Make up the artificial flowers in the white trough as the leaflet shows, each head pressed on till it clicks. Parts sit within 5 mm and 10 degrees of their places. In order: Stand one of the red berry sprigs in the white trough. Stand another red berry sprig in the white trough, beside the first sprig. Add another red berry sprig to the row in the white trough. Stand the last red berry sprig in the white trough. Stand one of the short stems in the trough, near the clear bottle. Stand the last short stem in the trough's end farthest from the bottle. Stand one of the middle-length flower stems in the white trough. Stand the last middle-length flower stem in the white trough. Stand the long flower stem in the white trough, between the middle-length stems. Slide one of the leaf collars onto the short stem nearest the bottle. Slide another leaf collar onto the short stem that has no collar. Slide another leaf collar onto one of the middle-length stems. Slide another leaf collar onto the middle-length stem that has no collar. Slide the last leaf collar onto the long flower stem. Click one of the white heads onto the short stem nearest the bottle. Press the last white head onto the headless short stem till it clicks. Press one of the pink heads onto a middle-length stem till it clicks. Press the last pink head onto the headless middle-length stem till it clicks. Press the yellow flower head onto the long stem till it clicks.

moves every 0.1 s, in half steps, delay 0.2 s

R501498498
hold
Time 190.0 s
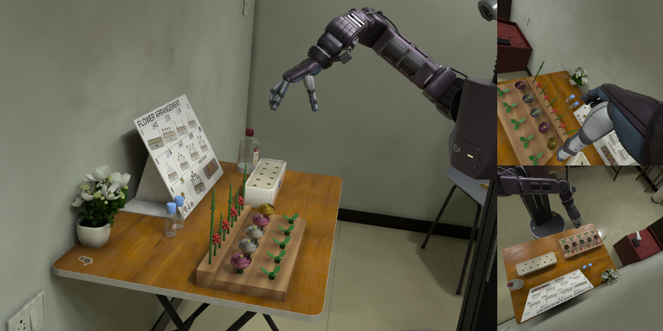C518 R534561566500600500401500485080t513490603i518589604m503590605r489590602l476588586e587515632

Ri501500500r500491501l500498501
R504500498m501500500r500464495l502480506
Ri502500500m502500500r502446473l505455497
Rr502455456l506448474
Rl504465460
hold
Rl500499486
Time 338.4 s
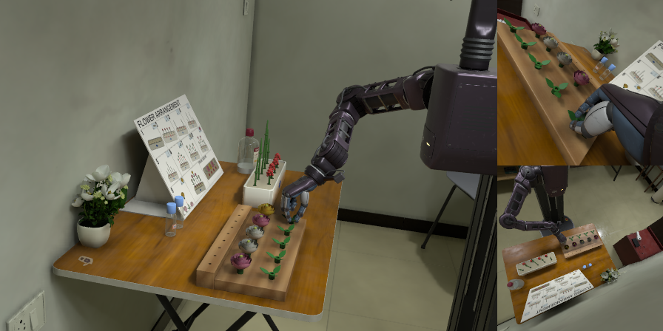C518 R542639580496599484402493480001t513529604i513548605m505537561r492534554l482533549e588572651

hold
hold
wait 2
R498500499
hold
hold
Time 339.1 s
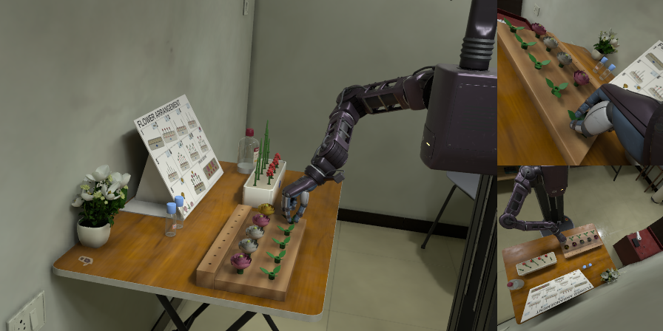C518 R542639580496599484402493480000t513530605i513548606m505537558r492534552l482533547e588572651

hold
R501494498
R503486499
R503464502500498500500e501474510
R507444507e505458518
R510422521
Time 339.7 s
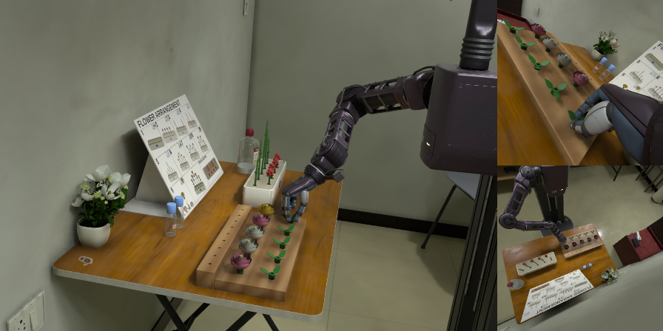C518 R542638580496599484402493480000t513530605i513548606m505537558r492534552l482533547e588571651

R515410536
R514404555500498500500
R510406569500496500500
R503414583501496498500
R498422592501496498500
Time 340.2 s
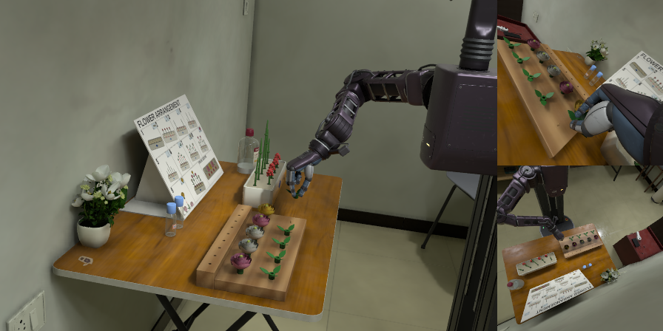C518 R544620587496599484403493479000t513530605i513548606m505537558r492534552l482533547e595558658

R494428597500496500500
R495432599500496500500
R493434603500496500500
R490438603500494500500t502504499i501495498
R484442604
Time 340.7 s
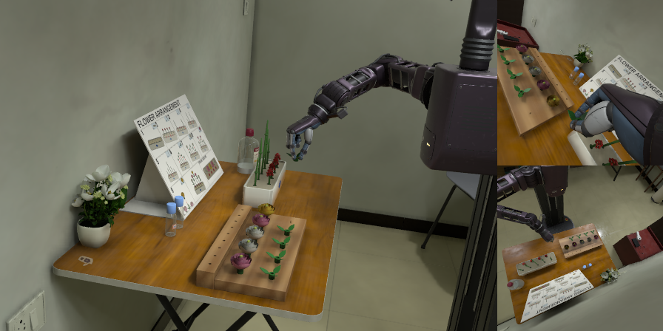C518 R544601609497599484403493475000t512530605i513548606m505537558r492534552l482533547e617548666

R479444606
R474450605501498498500
R473454604
R471458607503498499500
R469464609502498501500
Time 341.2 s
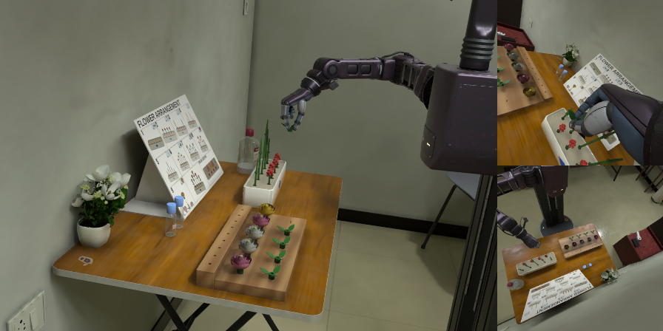C518 R539588635497599484404493473000t514529605i514548605m505537558r492534552l482533547e627546667

R468478611502498501500
R468496611e454486494
R469522602e448488492
R474546588
R480572568503500499500t499504499i500496499
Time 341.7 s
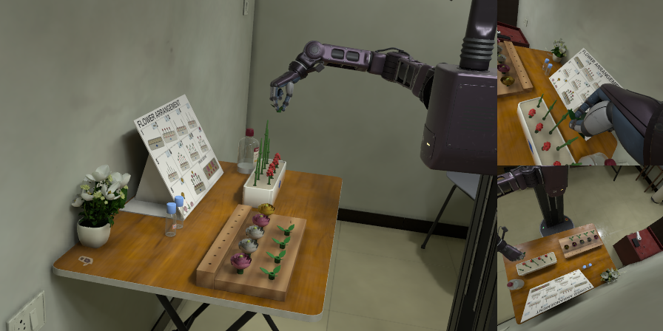C518 R532581662498599484404493471000t514529605i514548605m505537558r492534552l482533547e620544666

R485588548
R493588529
R497570515
R499544504
R500524500
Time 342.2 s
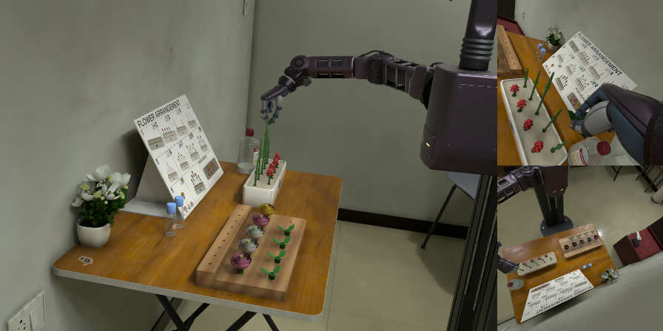C518 R527597677498599484405493471000t513529605i513548606m505537558r492534552l482533547e608547664

hold
hold
hold
hold
hold
R502498497
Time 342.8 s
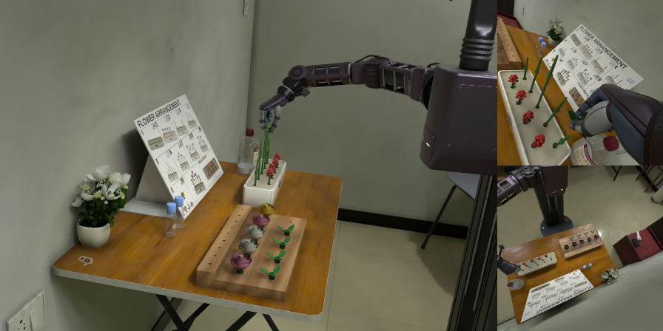C518 R527604678498599485405493471000t513529605i513548606m505537558r492534552l482533547e607550663

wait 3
R504500501
R507502504
R511506509
R511510509
R509512508
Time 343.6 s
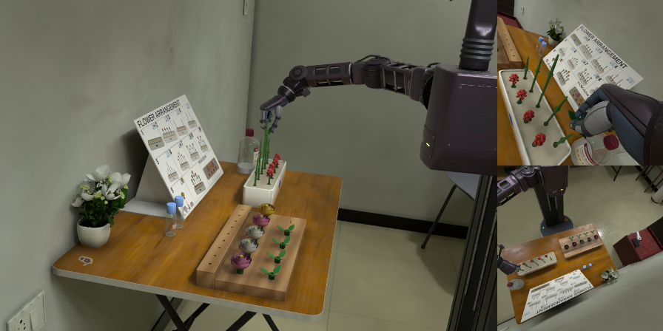C518 R527604679498599485405493471000t513529605i513548606m505537558r492534552l482533547e607550664

R505512503
R503514499
R501518498
R501524498
R501530498
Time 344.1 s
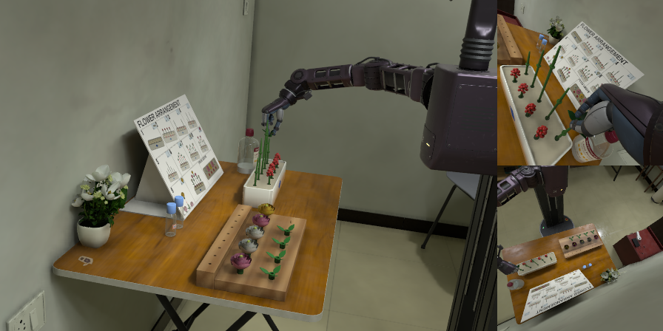C518 R529607681498599485405493471000t513529605i513548606m505537558r492534552l482533547e607551664

R501534498
R501534498t501505499
R501530498
R501524496
R502520497
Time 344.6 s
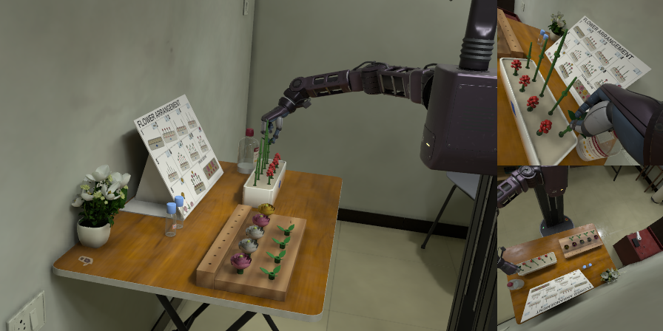C518 R529614681498599485405494471000t513529605i513548606m505537558r492534552l482533547e605554663

R502516497
hold
hold
hold
Rt500503499i500497499
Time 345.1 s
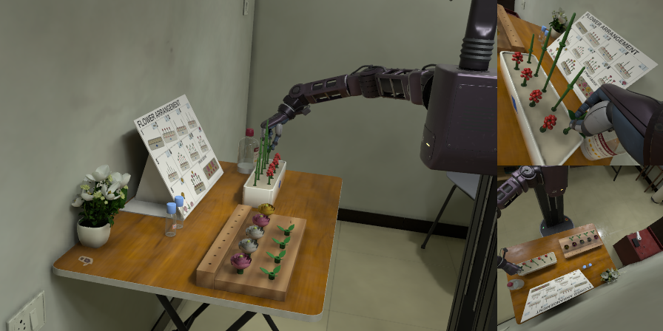C518 R529619680498599485405493471000t513530605i513548606m505537558r492534552l482533547e604557662

Rt500501500i500499500
Rt500499500i500501500
Rt500497500i500503500
Rt500495500i499505500
Rt500493499i499508499m500500502r500500502l500500501
Rt499496500i499506500
Ri500503500
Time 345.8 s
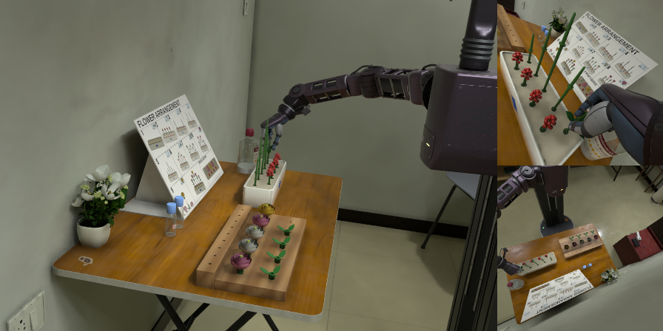C518 R529619681498599485405493471005t513526605i513551606m505537558r492534552l482533547e604557662

Rm500500502r500500502l500500501
Rt500501500l500500501
Rm500500502l500500501
Rl500500501
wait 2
R501492498t500499500
R501482498
R499460497
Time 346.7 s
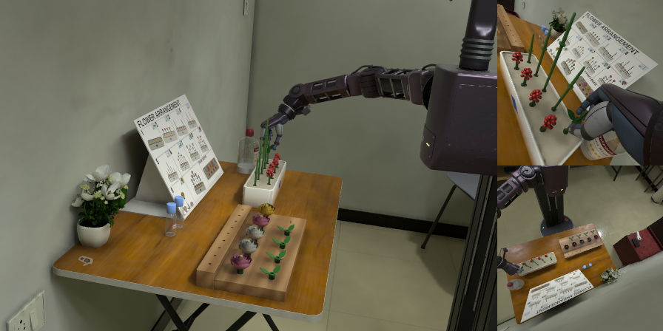C518 R529619681498599485405493471010t513523605i513556606m505537562r492534555l482533550e604557662

R501436496
R501408491
R504392483
R506390468
R511398450
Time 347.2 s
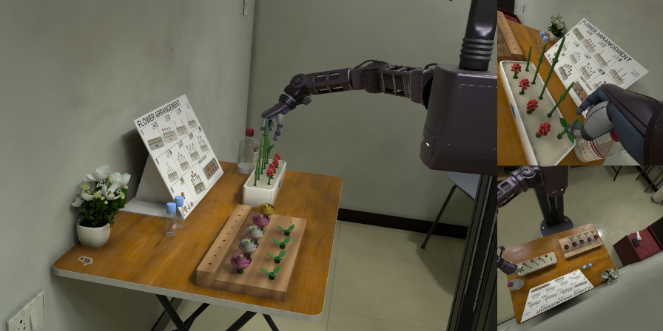C518 R529608680498599485405493471011t512522605i513556606m505537562r492534555l482533550e608552664

R516414424e551474507
R518434407e552484505
R519460391e544494505
R519482383e537502502
R519500379498502499500e529502502
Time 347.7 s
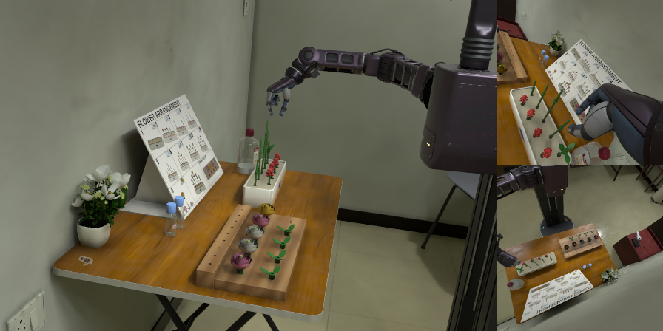C518 R532586667498599485404493471011t512522605i513556606m505537562r492534555l482533550e619545666

R519512376
R518520378
R515526378
R511530381497502501500
R508536381
